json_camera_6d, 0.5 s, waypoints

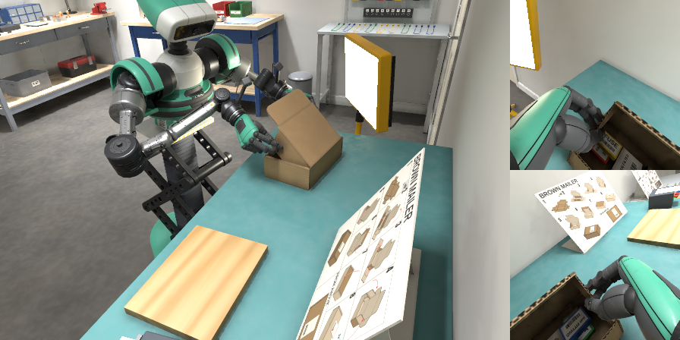R 63 -71 1059, 83 50 27, -6 55 -83, 3, tips 16 38 125, 26 58 128, 6 53 125, -10 43 56, -22 42 50. L 189 -170 1212, 30 90 -32, -93 20 -31, 4, tips 16 -36 124, 25 -58 127, 7 -53 125, -10 -43 56, -22 -42 51. Base. Camera 616, -5 -85 -53
{"right": {"position": [0.063, -0.071, 1.059], "rotation": [0.559, -0.674, -0.483, -0.060, 0.548, -0.834], "gripper": 0.003, "thumb": [0.016, 0.038, 0.125], "index": [0.026, 0.058, 0.128], "middle": [0.006, 0.053, 0.125], "ring": [-0.010, 0.043, 0.056], "little": [-0.022, 0.042, 0.050]}, "left": {"position": [0.189, -0.170, 1.212], "rotation": [0.211, -0.391, -0.896, -0.932, 0.196, -0.305], "gripper": 0.004, "thumb": [0.016, -0.036, 0.124], "index": [0.025, -0.058, 0.127], "middle": [0.007, -0.053, 0.125], "ring": [-0.010, -0.043, 0.056], "little": [-0.022, -0.042, 0.051]}, "base": [0.000, 0.000, 0.000]}

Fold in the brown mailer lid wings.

{"right": {"position": [0.069, -0.083, 1.048], "rotation": [0.647, -0.589, -0.484, -0.038, 0.609, -0.792], "gripper": 0.000, "thumb": [0.016, 0.050, 0.121], "index": [0.021, 0.043, 0.123], "middle": [0.006, 0.052, 0.124], "ring": [-0.010, 0.043, 0.056], "little": [-0.021, 0.041, 0.051]}, "left": {"position": [0.194, -0.181, 1.198], "rotation": [0.276, -0.296, -0.914, -0.937, 0.127, -0.324], "gripper": 0.000, "thumb": [0.015, -0.045, 0.122], "index": [0.022, -0.047, 0.123], "middle": [0.006, -0.051, 0.124], "ring": [-0.010, -0.043, 0.056], "little": [-0.022, -0.042, 0.051]}, "base": [0.000, 0.000, 0.000]}
